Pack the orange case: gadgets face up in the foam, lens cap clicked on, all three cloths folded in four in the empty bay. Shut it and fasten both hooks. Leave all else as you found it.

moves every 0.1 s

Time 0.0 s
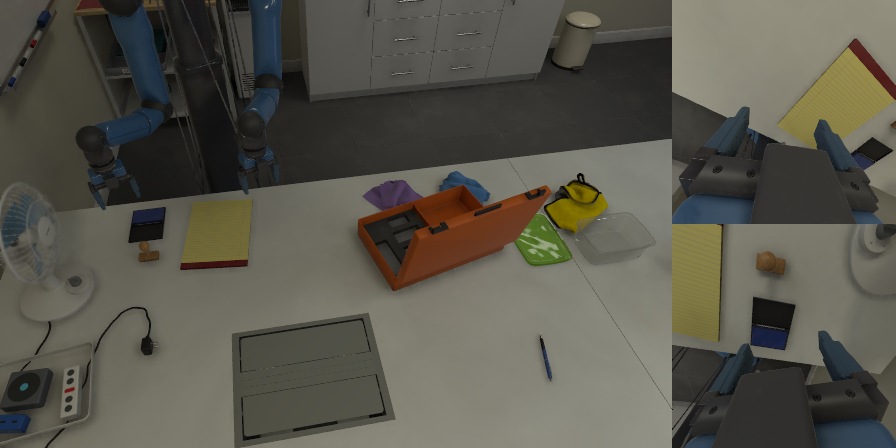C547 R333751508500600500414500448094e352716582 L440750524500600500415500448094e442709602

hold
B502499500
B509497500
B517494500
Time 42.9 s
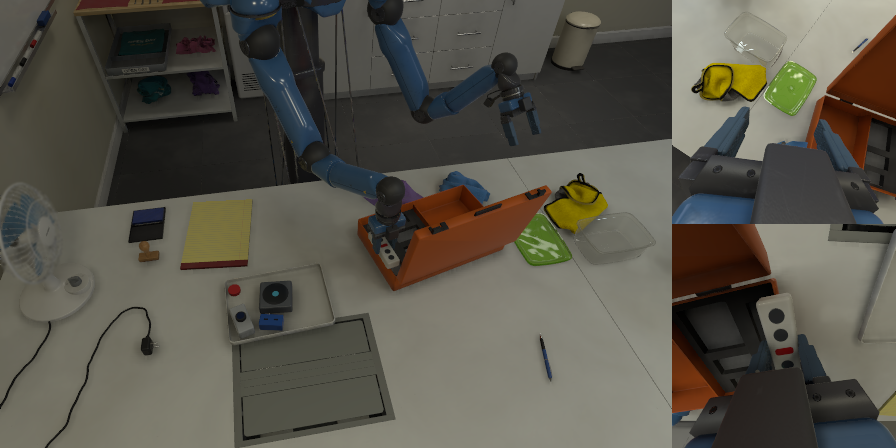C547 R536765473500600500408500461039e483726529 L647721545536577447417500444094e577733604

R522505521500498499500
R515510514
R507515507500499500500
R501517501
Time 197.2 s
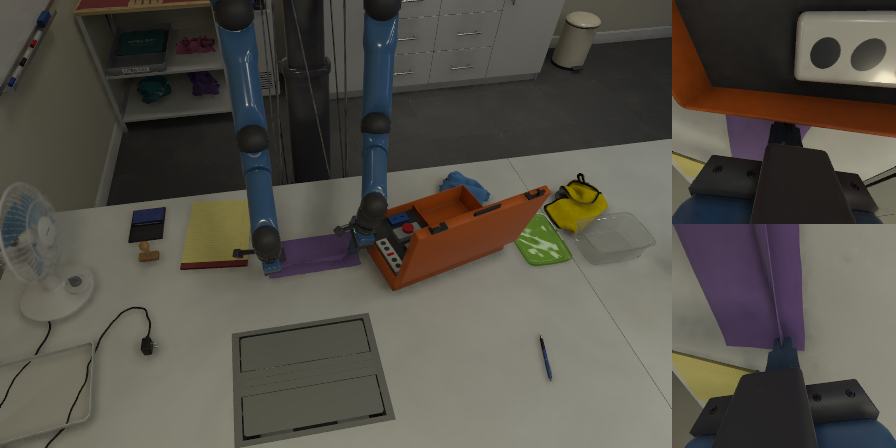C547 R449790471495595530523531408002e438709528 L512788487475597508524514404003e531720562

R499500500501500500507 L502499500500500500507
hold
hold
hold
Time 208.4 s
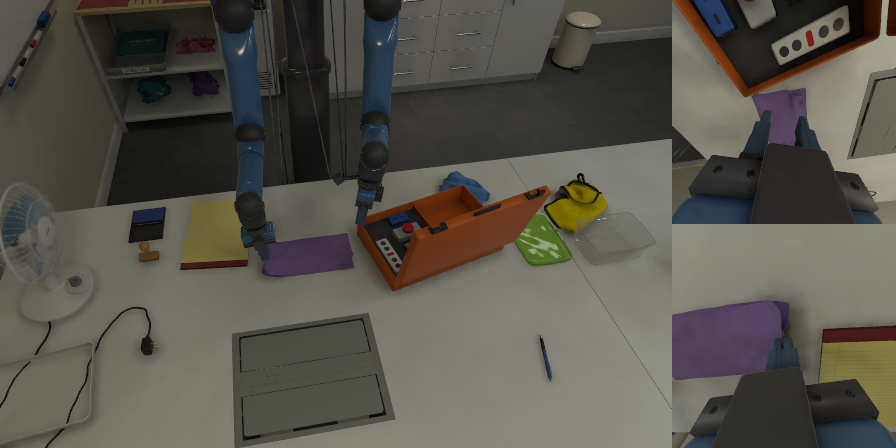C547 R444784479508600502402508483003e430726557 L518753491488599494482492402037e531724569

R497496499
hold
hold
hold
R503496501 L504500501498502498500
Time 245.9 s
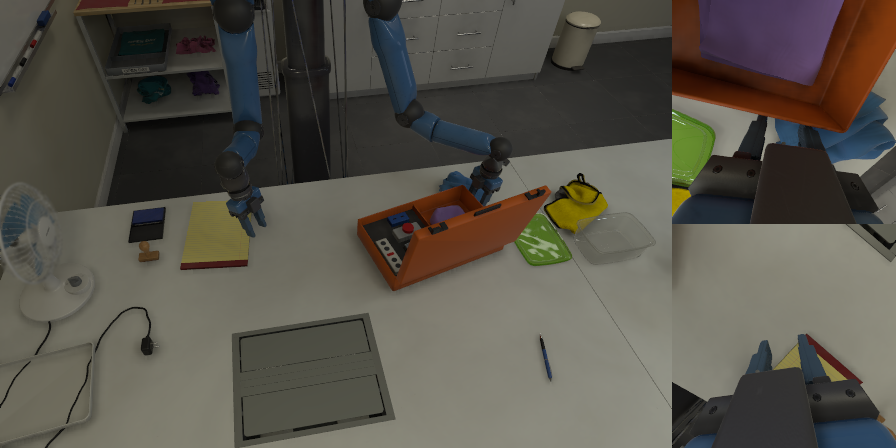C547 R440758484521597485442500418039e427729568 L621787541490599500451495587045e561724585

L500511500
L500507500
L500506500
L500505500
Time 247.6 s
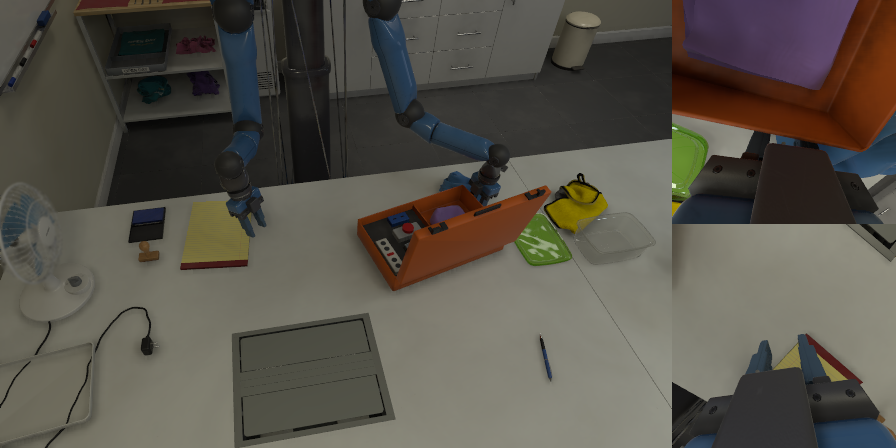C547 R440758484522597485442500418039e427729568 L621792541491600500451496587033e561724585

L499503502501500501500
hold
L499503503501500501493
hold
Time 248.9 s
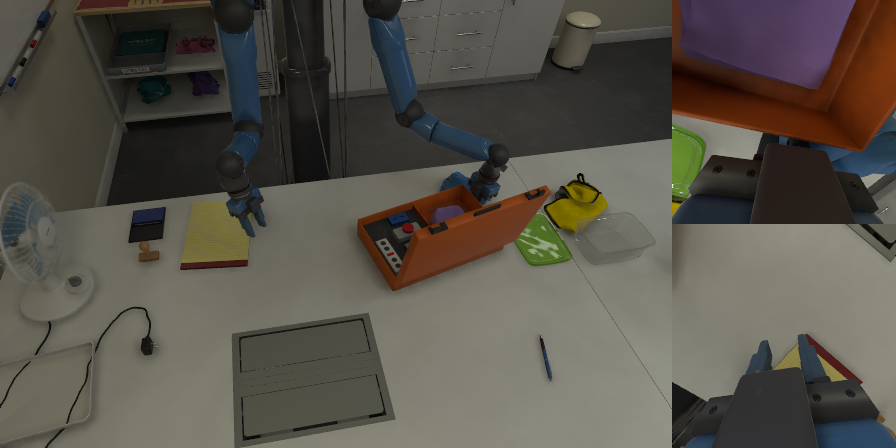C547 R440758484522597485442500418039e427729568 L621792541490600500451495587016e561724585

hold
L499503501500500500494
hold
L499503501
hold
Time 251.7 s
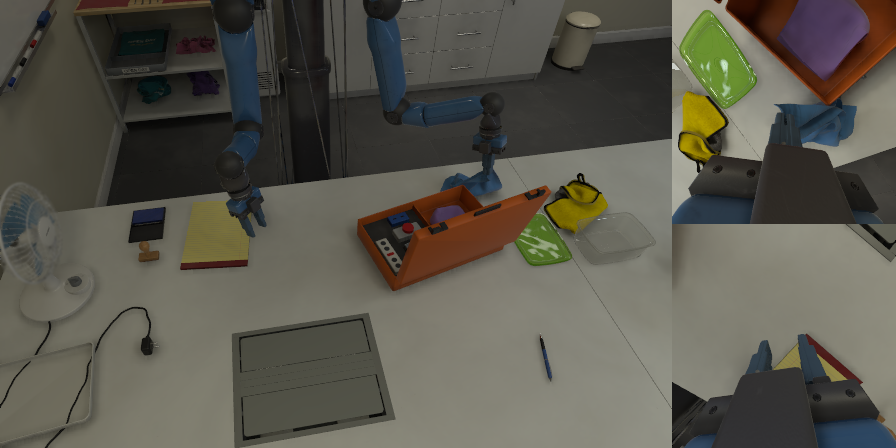C547 R440758484521597485442500418039e427729568 L626756546512595472420526554002e552728595

L502475501491486499500
L502475500491486500500
L502475500490487500500
L502475500490487500500
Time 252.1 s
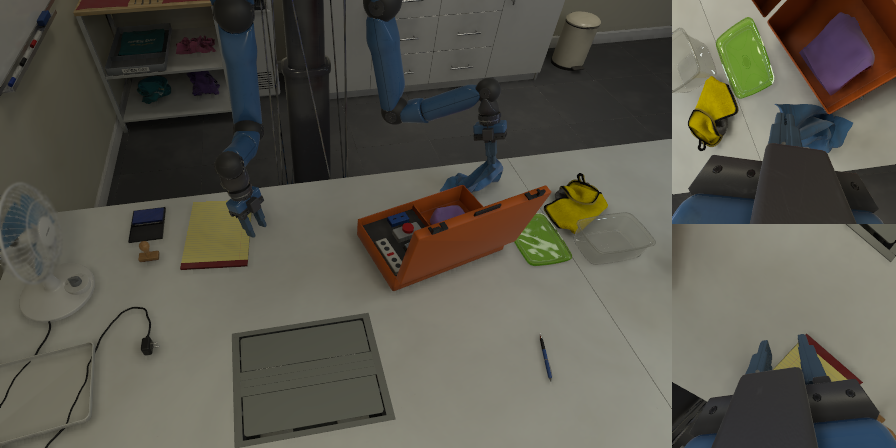C547 R440758484521597485442500418039e427729568 L627744547520590461411533532002e550729596

L502475500490486500500
L502475500490486500500
L502475500490487501500
L502475500490487501500
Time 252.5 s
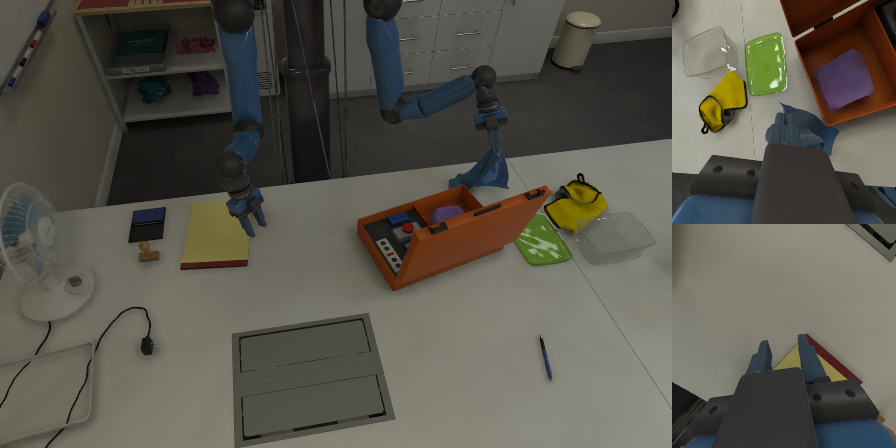C547 R440758484521597485442500418039e427729568 L628733547528584453407535507002e549729597

L502474500490487500500
L502474499490487501500
L502474498489488502500
L502473496488490503500
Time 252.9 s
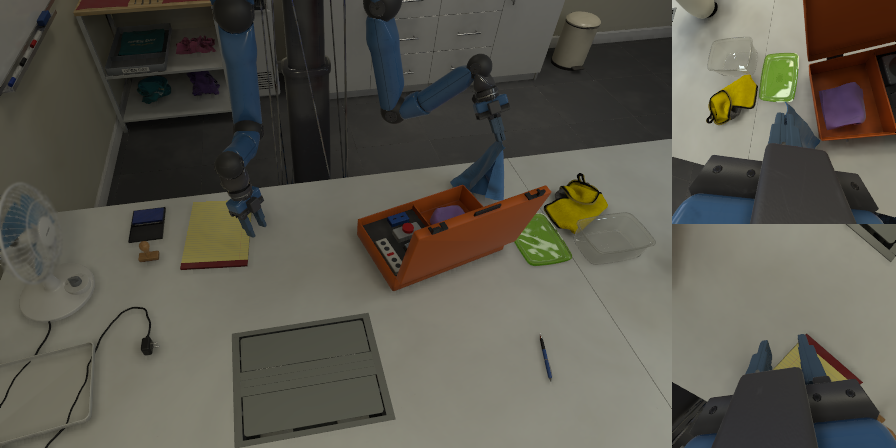C547 R440758484521597485442500418039e427729568 L628721546536576446407532484002e550729598

L502472495487491505500
L502472495487491505500
L503472495487491505500
L503472495486491505500
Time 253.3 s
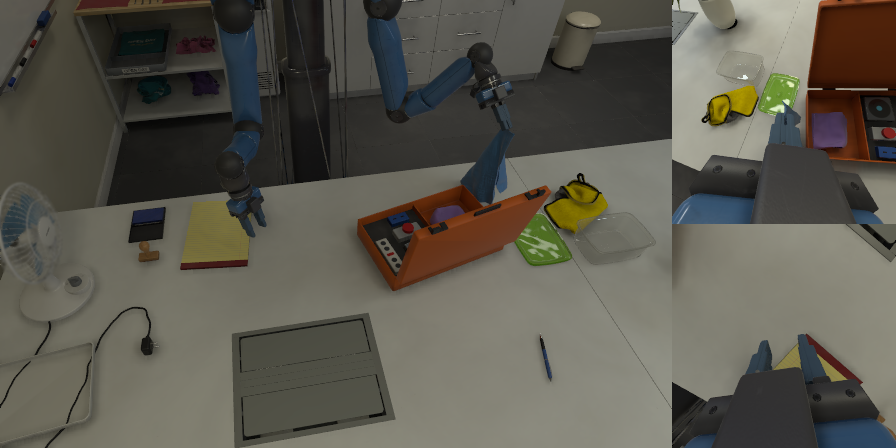C547 R440758484521597485442500418039e427729568 L630709543539567437408520465002e554728597

L502472495486491505500
L502472496487492504500
L502472496487492504500
L503471494488492503500
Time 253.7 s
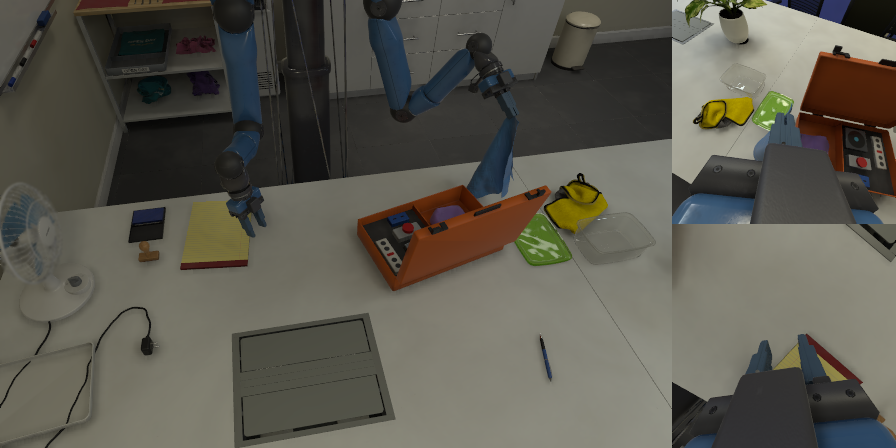C547 R440758484521597485442500418039e427729568 L631696542543556430413506451002e558727596

L503470491489492502500
L503470488490493499500
L504469486492495497500
L504469485494496496500
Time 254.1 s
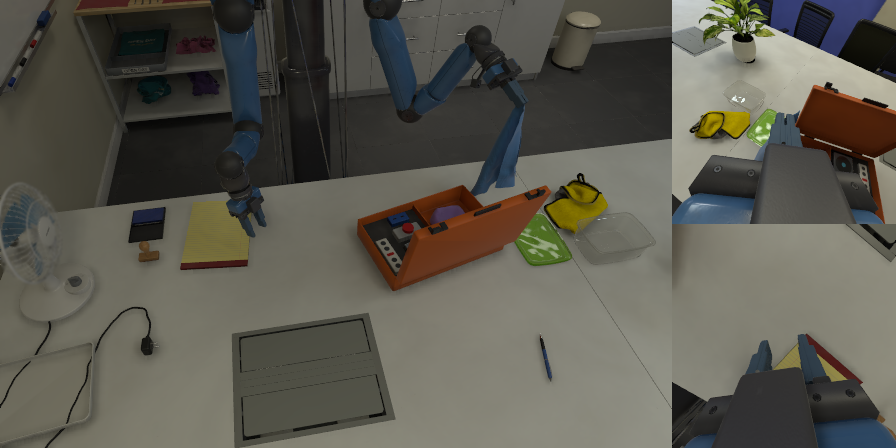C547 R440758484521597485442500418039e427729568 L632685537550547427418500443002e563725593

L504469485494495495500
L503475488494496496500
L502482492496498497500
L501490496
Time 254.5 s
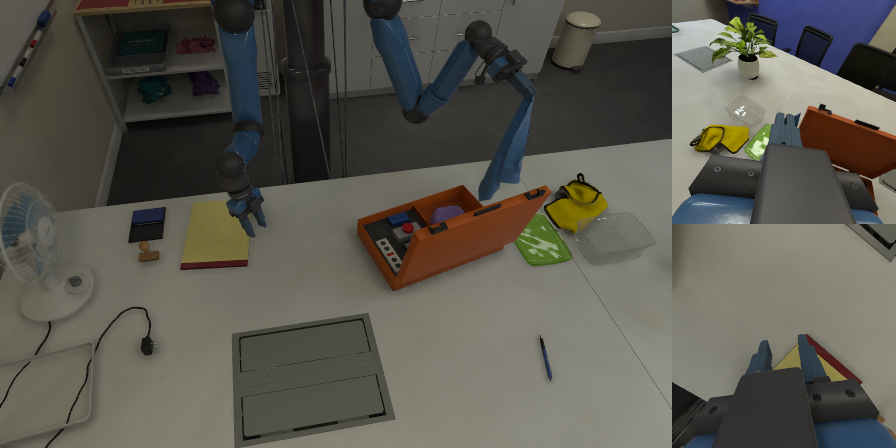C547 R440758484521597485442500418039e427729568 L633673531557538427421500439002e567723589

L500497500499499500500
hold
hold
L500500500
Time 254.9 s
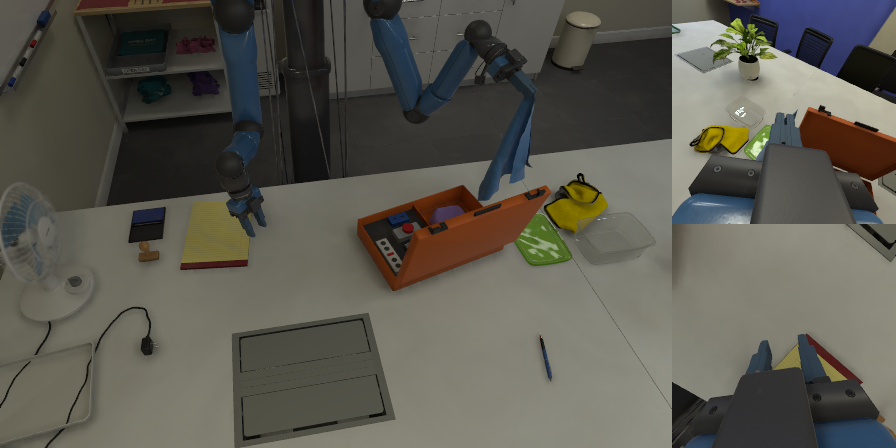C547 R440758484521597485442500418039e427729568 L633673531557537427421500439002e567723589

hold
hold
hold
hold
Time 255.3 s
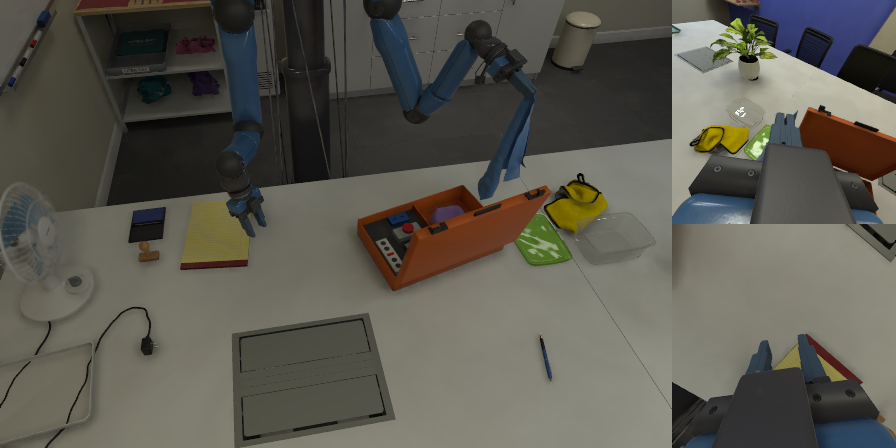C547 R440758484521597485442500418039e427729568 L633673531557537427421500439002e567722588

hold
hold
hold
hold
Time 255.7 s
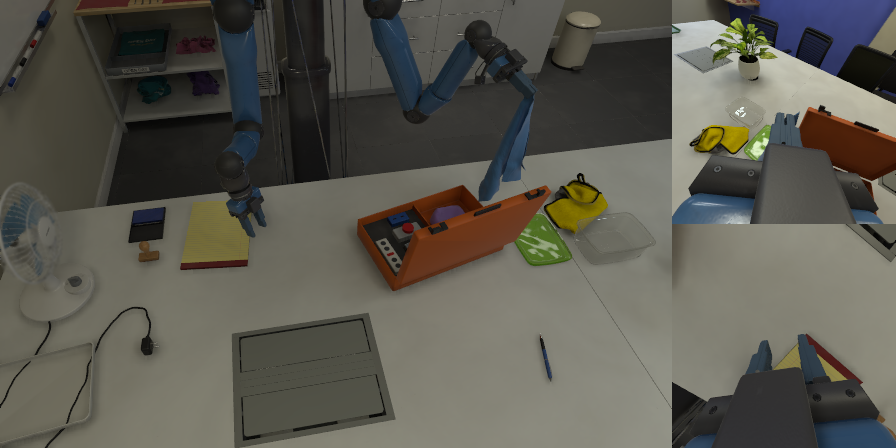C547 R440758484521597485442500418039e427729568 L633673531557537427421500439002e567722588

hold
hold
hold
hold
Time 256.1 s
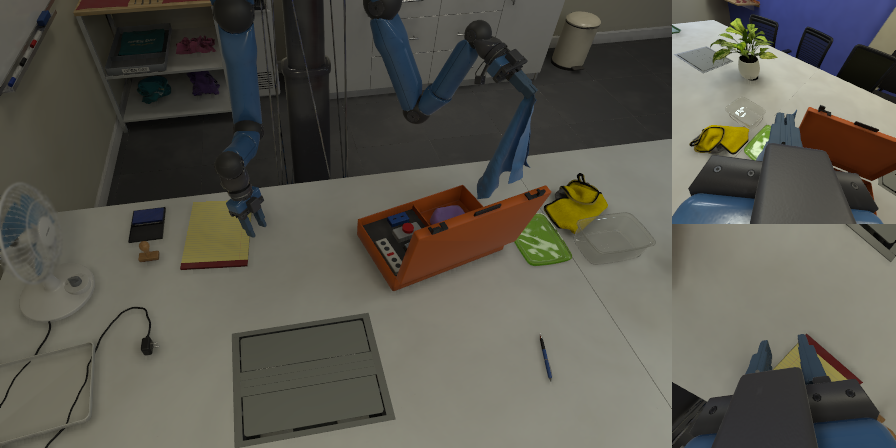C547 R440758484521597485442500418039e427729568 L633673531557537427421500439002e567722588

hold
hold
hold
hold
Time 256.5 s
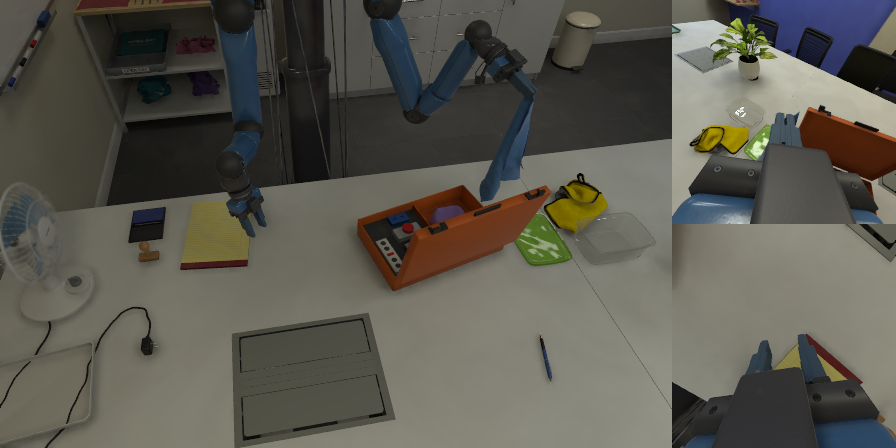C547 R440758484521597485442500418039e427729568 L633673531557537427421500439002e567722588

hold
hold
hold
hold
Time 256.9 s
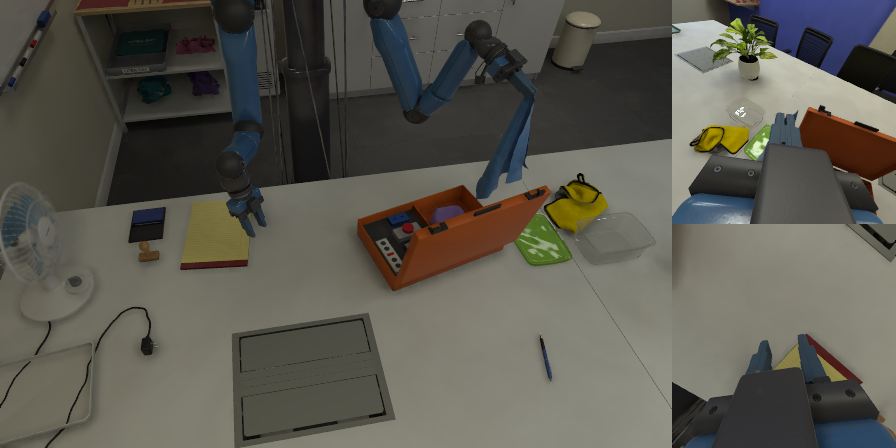C547 R440758484521597485442500418039e427729568 L633673531557537427421500439002e567722588

hold
hold
hold
hold
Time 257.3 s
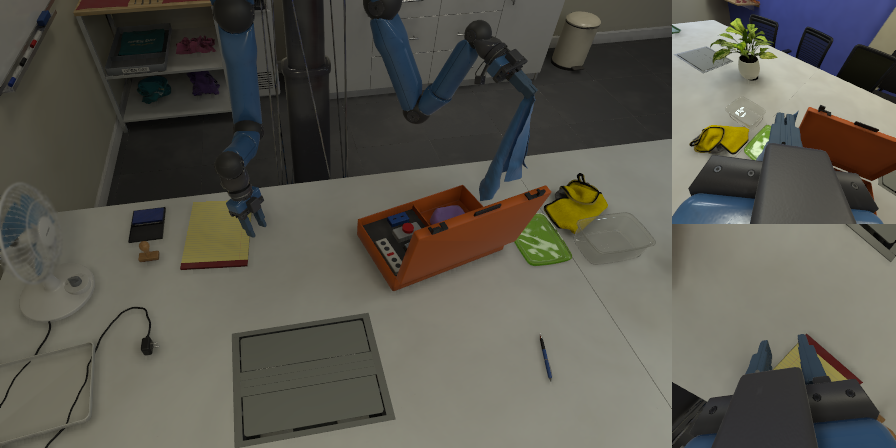C547 R440758484521597485442500418039e427729568 L633673531557537427421500439002e567722588

hold
hold
hold
hold
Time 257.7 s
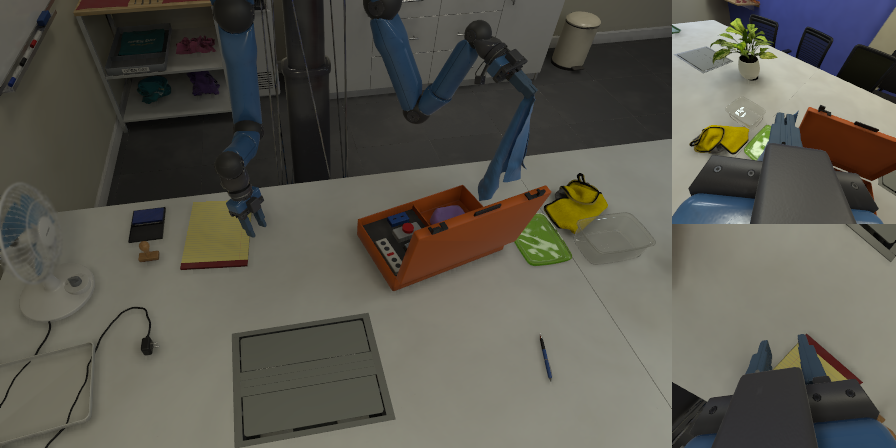C547 R440758484521597485442500418039e427729568 L633673531557537427421500439002e567722588

hold
hold
hold
hold
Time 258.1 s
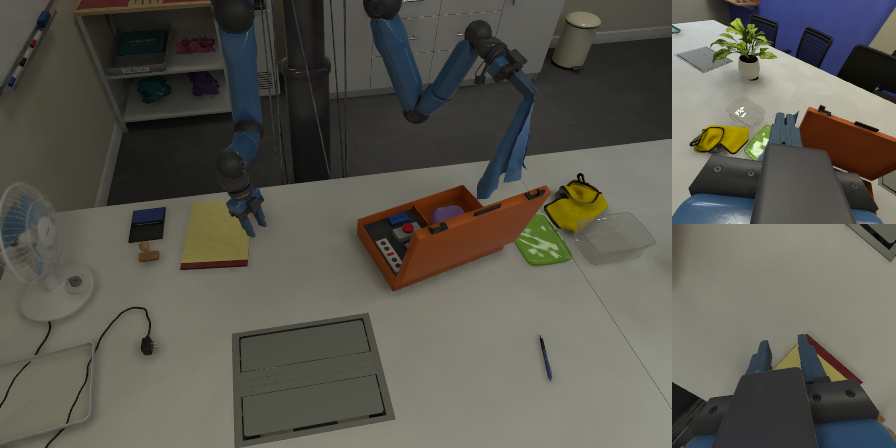C547 R440758484521597485442500418039e427729568 L633673531557537427421500439002e567722588

hold
hold
hold
hold
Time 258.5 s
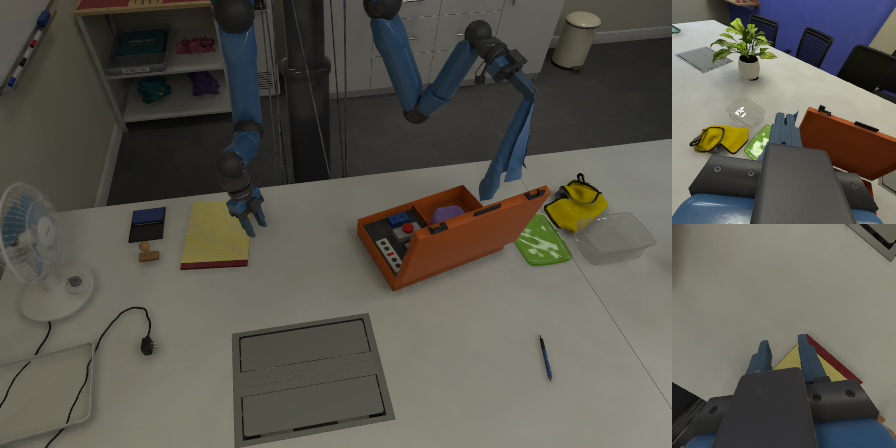C547 R440758484521597485442500418039e427729568 L633673531557537427421500439002e567722588

hold
hold
hold
hold
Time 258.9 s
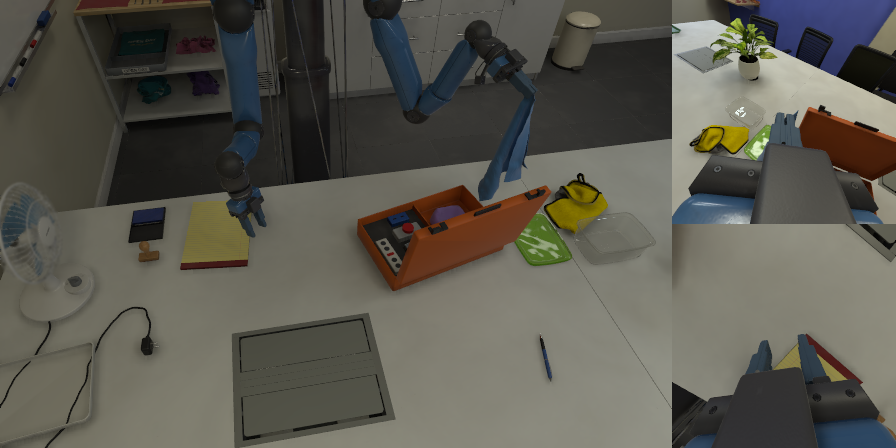C547 R440758484521597485442500418039e427729568 L633673531557537427421500439002e567722588

hold
hold
hold
hold
hold
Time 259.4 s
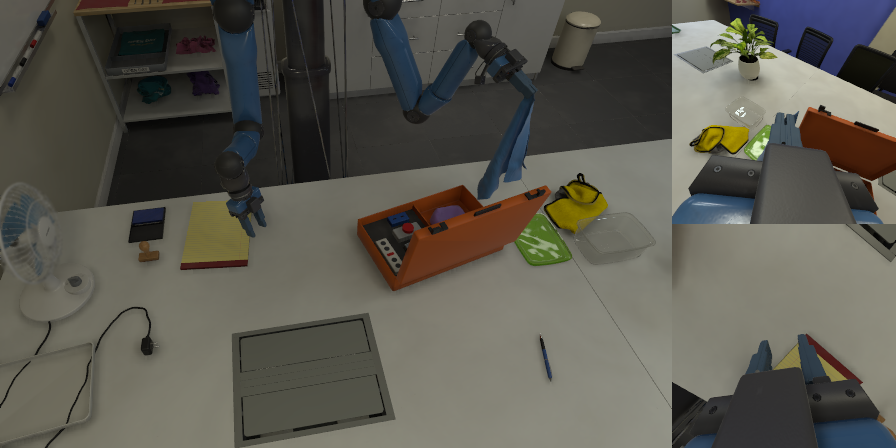C547 R440758484521597485442500418039e427729568 L633673531557537427421500439002e567722588

L498497495
L496493489499501499500
L494489483498501498500
L492486478497502498500
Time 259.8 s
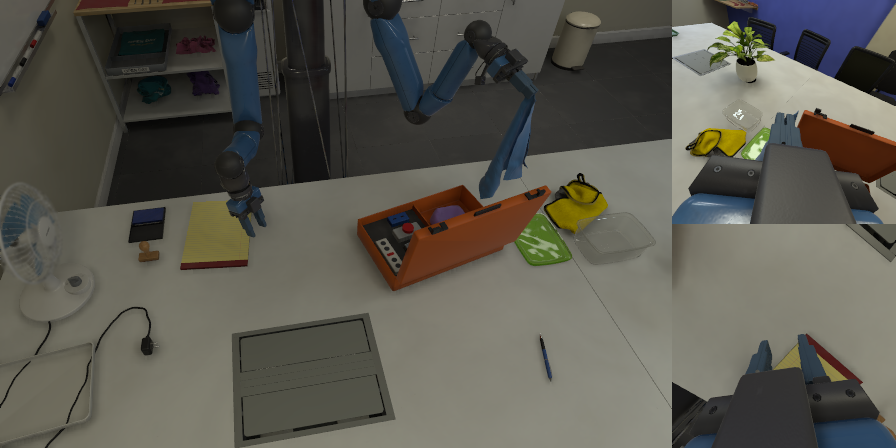C547 R440758484521597485442500418039e427729568 L632670527557536426421500439002e568722586

L491486476497502498500
L489488477497502498500
L485491479498502498500
L482495480499502499500
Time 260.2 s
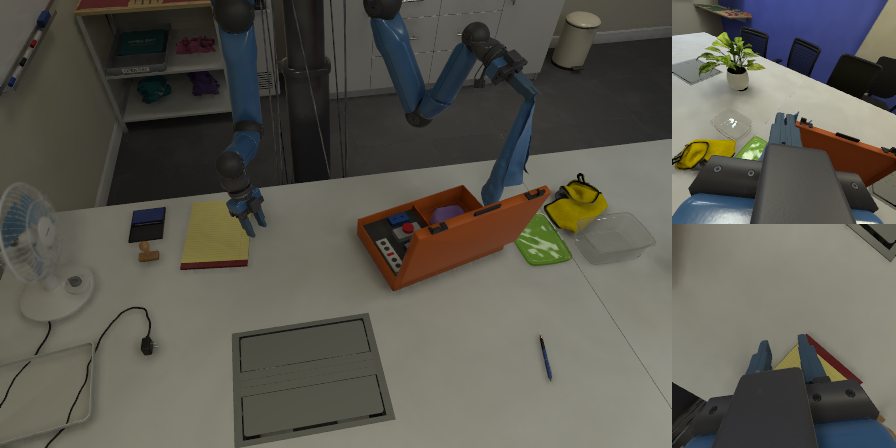C547 R440758484521597485442500418039e427729568 L627665516555531423419500442002e568720580

L480497480499503500500
L480498480499503500500
L480499480500503500500
L479499480500503500500
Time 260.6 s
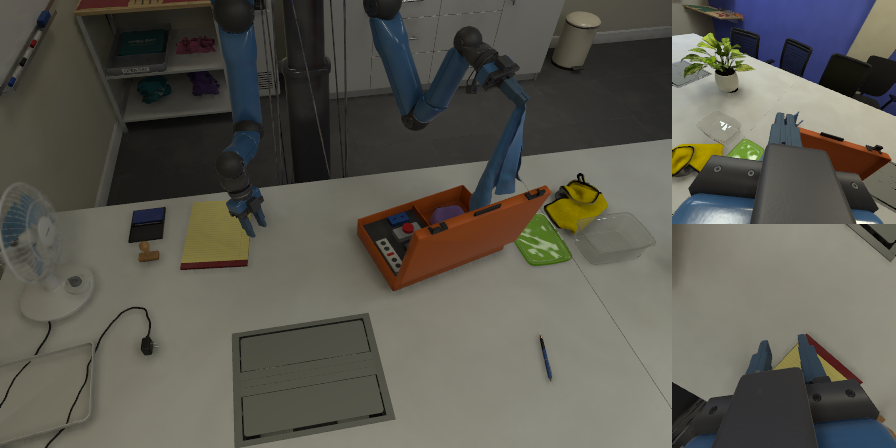C547 R440758484521597485442500418039e427729568 L618664507552530420416500445002e564720575

L479499480499503500500
L479499481499503500500
L479499481500503500500
L480498480500503500500
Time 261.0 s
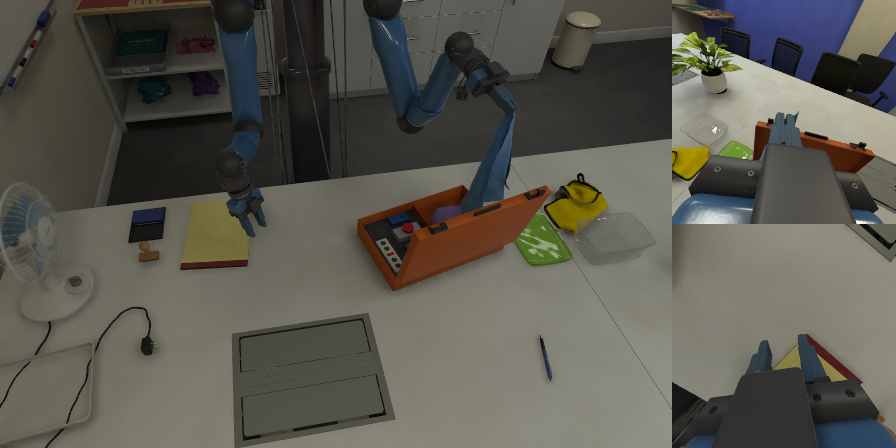C547 R440758484521597485442500418039e427729568 L609664498548530418414500449002e560720571

L480498480500503500500
L479499481499503500500
L477499484499503500500
L476499486500503500500
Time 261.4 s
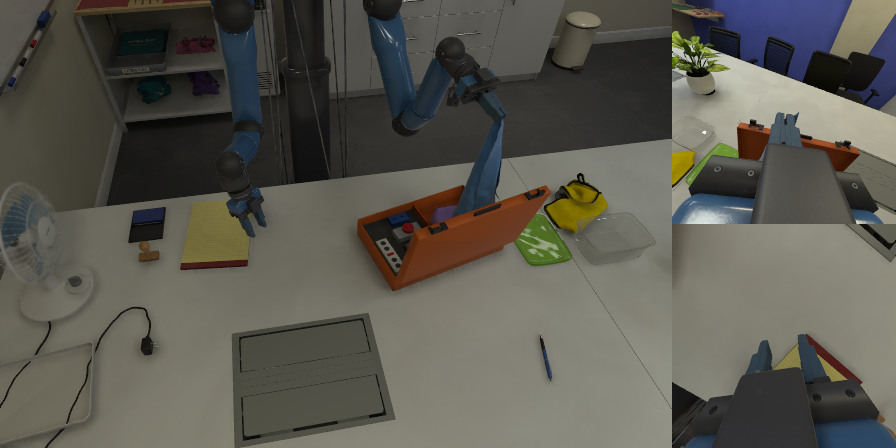C547 R440758484521597485442500418039e427729568 L599664490545529416412500453002e556720567

L474499489500503500500
L473499491500503500500
L472499492500504500500
L472500492500504500500
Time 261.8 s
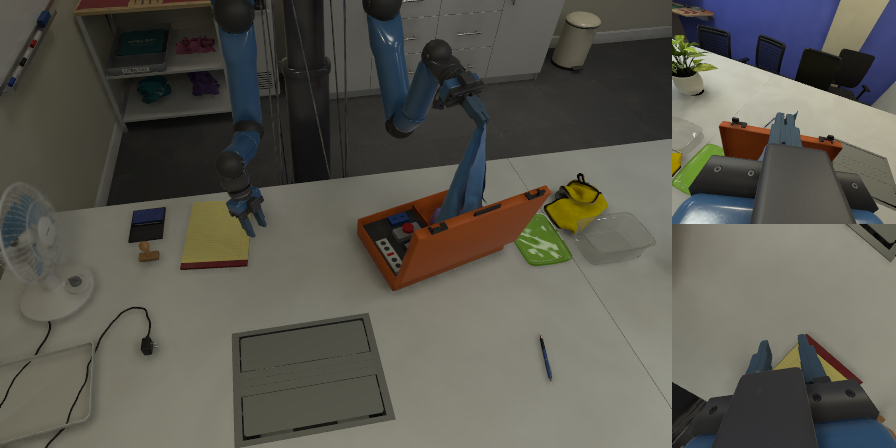C547 R440758484521597485442500418039e427729568 L587663485541529413410500457002e551720564

L472500492500503500500
L472500492500503500500
L472500492500504500500
L472500492500504500500
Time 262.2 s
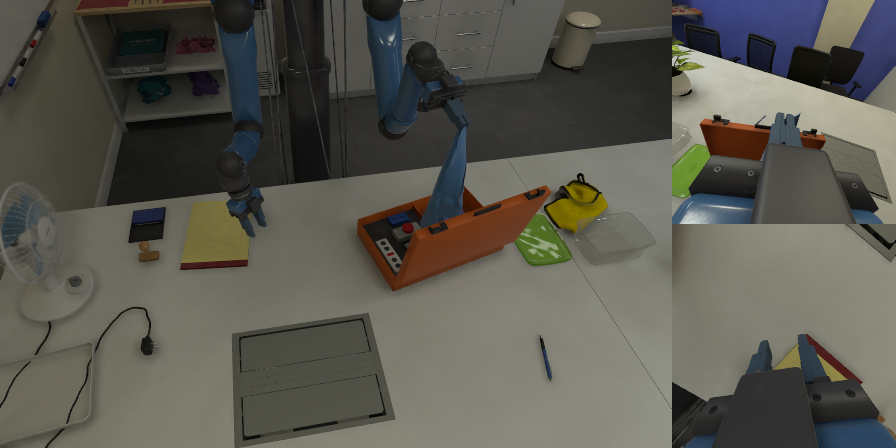C547 R440758484521597485442500418039e427729568 L575664481536529412408500462002e545720563

L473499492500504500500
L473499492500504500500
L472500492500503501500
L472500492500503501500
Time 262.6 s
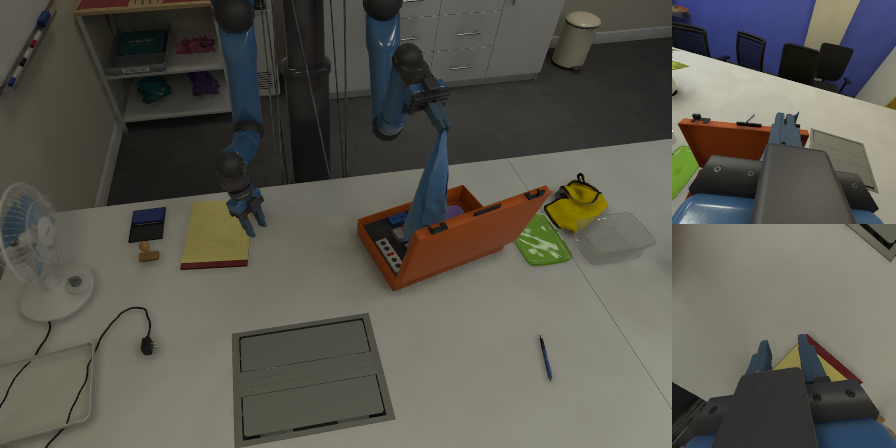C547 R440758484521597485442500418039e427729568 L563663478532530410406500467002e539720561

L472500494500504500500
L472500496500504500500
L472500499501503500500
L471501500501503500500
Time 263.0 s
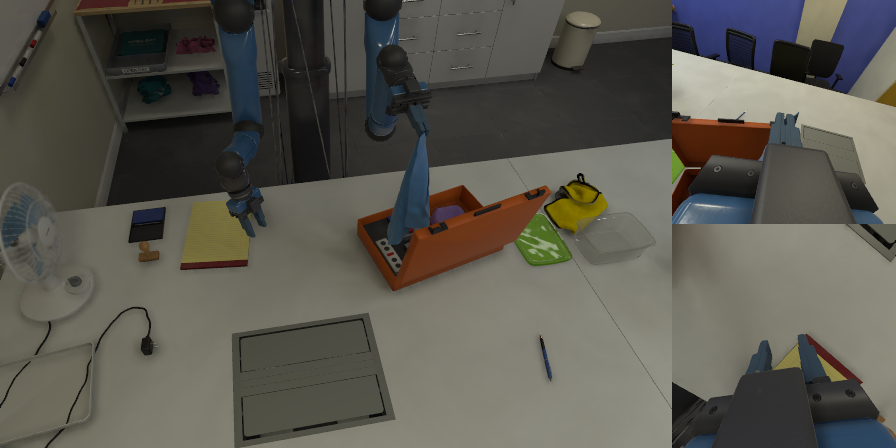C547 R440758484521597485442500418039e427729568 L550664476527530409404500471002e534720560

L471501500501503501500
L471501500501503501500
L471501500502503500500
L472501500502503500500
